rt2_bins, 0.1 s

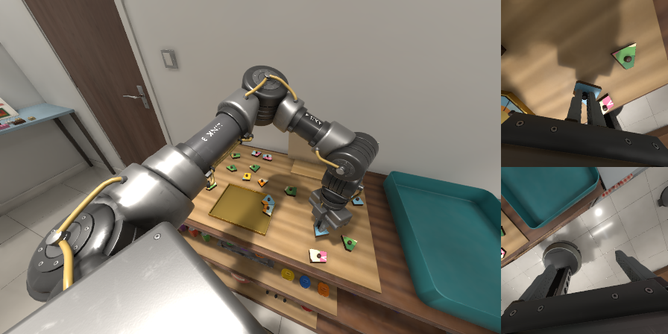R 421 -426 321, 0 0 -100, 0 -100 0, 110. L 486 78 76, 0 -1 -100, -44 -90 1, 11. Base. Head 41 39. Camera 115 56 567, 59 50 -64, 65 -76 0

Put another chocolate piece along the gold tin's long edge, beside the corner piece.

0 128 128 128 128 128 128 0 128 133 129 128 128 143 236 128 128 128 128 128
